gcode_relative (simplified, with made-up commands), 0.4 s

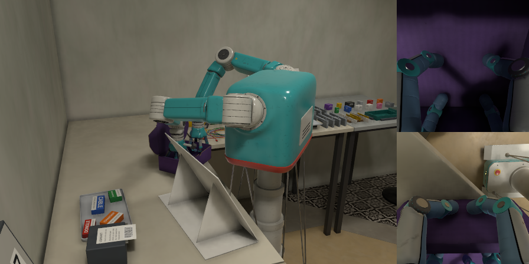R 417 -160 853, 0 0 -100, -68 73 0, 15, tips 0 -16 119, 16 0 118, 0 12 118, -13 0 118. L 444 -7 835, 1 0 -100, -70 72 -1, 64, tips 0 40 123, 39 0 123, 0 -38 123, -41 0 123. Base. Camera -364 1275 1538, 45 -83 -34, -88 -47 -1

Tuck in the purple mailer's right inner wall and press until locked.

T1 G91 G1 X0.2 Y0.0 Z3.8 A0.0 B0.0 C0.0 S0.0
T1 M100 (thumb) 0.0 6.0 -2.8
T1 M100 (index) -9.0 0.0 -5.0
T1 M100 (middle) 0.0 -8.7 -4.9
T1 M100 (ring) 8.4 0.0 -4.4
T2 G91 G1 X0.0 Y0.0 Z0.0 A0.0 B0.0 C0.0 S66.3
T2 M100 (index) 1.0 0.0 0.2
T2 M100 (middle) 0.0 -1.0 0.8
T2 M100 (ring) 1.1 0.0 0.2
